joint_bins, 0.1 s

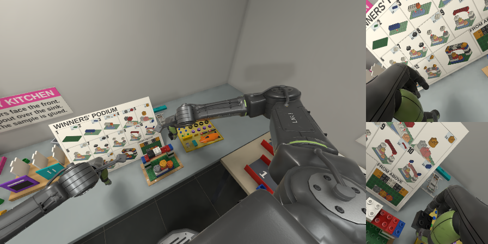R joints 81 55 -99 113 43 -62 72, 501 -215 921, -1 -1 -100, 100 2 -1, 15, tips 15 25 124, 15 64 125, 6 45 63, -10 43 56, -22 42 51. L joints 58 37 -78 119 27 -90 82, 451 104 902, 0 0 -100, -100 -9 0, 27, tips 15 -17 124, 15 -76 125, 7 -43 74, -10 -40 66, -21 -39 59. Torso joints 465. Base. Camera 95 -42 1437, 62 -36 -70, -50 -87 0

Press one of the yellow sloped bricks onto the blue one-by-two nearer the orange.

126 120 128 131 124 120 137 1 128 128 128 128 128 128 128 128 128 128 128 128 128 128 128 126 143 129 134 130 136 126 73 128 128 128 128 128 128 128 128 128 128 128 128 128 128 128 127 128 128 128
